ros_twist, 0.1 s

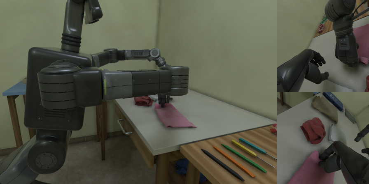R 521 175 824, -1 -9 -100, 4 100 -9, 1, tips 14 36 124, 21 52 126, 5 52 126, -12 47 122, -28 49 109. L 602 257 927, 6 -7 -100, -64 77 -9, 28, tips 15 -25 124, 21 -68 125, 4 -69 125, -12 -69 122, -28 -71 109. Base. Camera 136 -632 1139, 27 93 -26, 96 -27 4

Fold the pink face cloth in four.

right_twist: {linear: {x: -0.002, y: 0.010, z: 0.000}, angular: {x: 0.00, y: 0.00, z: 0.00}}
right_gripper: {position: 0.000}
right_thumb: {thumb_x: -0.011, thumb_y: -0.056, thumb_z: 0.047}
right_index: {index_x: 0.001, index_y: 0.062, index_z: 0.030}
right_middle: {middle_x: -0.004, middle_y: 0.030, middle_z: 0.016}
right_ring: {ring_x: -0.011, ring_y: 0.030, ring_z: 0.004}
right_little: {little_x: -0.001, little_y: 0.030, little_z: 0.010}
left_twist: {linear: {x: 0.000, y: 0.000, z: 0.000}, angular: {x: 0.00, y: 0.00, z: 0.00}}
left_gripper: {position: 0.028}
left_thumb: {thumb_x: 0.000, thumb_y: 0.000, thumb_z: 0.000}
left_index: {index_x: 0.000, index_y: 0.000, index_z: 0.000}
left_middle: {middle_x: 0.000, middle_y: 0.000, middle_z: 0.000}
left_ring: {ring_x: 0.000, ring_y: 0.000, ring_z: 0.000}
left_little: {little_x: 0.000, little_y: 0.000, little_z: 0.000}
cmd_vel: {linear: {x: 0.000, y: 0.000}, angular: {z: 0.00}}
